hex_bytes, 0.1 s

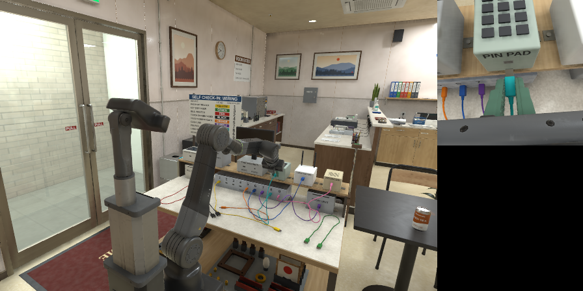R 327 473 1269, 32 77 55, 87 0 -50, 14. Base. Camera 656, 0 24 97, 100 -2 0

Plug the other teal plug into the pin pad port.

829804819800800800FFF800800800
